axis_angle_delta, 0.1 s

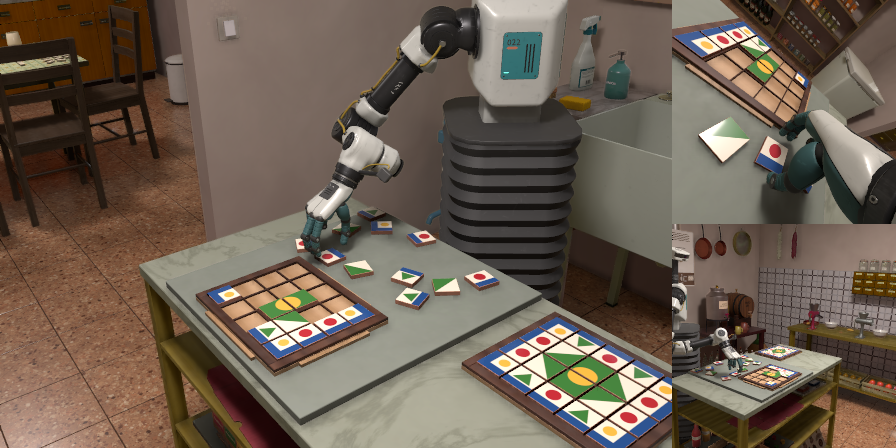R 368 -437 53, 0 0 -100, 65 -76 0, 60, tips 15 9 124, 24 84 126, 6 84 125, -10 40 66, -21 39 59. Base. Camera 1665 -304 751, -89 -8 -45, -7 100 -3

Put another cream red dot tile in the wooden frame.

position: 0.1 0.0 -0.1; thumb: 0.0 0.0 0.0; index: 0.0 0.0 0.0; middle: 0.0 0.1 0.0; ring: 0.0 0.0 0.0; little: -0.1 0.0 0.0
base: 0.0 0.0 0.0
